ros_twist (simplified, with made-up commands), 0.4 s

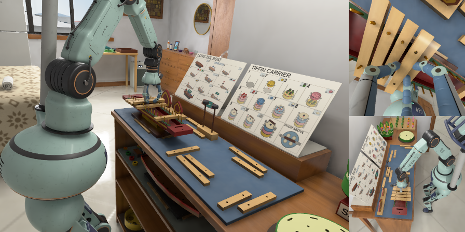R 391 255 131, -1 1 -100, 0 -100 -1, 29, tips 0 -24 146, 19 11 146, -19 11 146. Base. Camera -144 -860 501, 49 80 -34, 86 -50 7

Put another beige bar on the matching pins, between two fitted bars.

twist: {linear: {x: 0.000, y: -0.002, z: -0.005}, angular: {x: 0.00, y: 0.00, z: 0.00}}
gripper: {position: 0.029}
thumb: {thumb_x: 0.000, thumb_y: -0.027, thumb_z: 0.009}
index: {index_x: 0.005, index_y: 0.017, index_z: 0.004}
middle: {middle_x: -0.005, middle_y: 0.015, middle_z: 0.005}
cmd_vel: {linear: {x: 0.000, y: 0.000}, angular: {z: 0.000}}
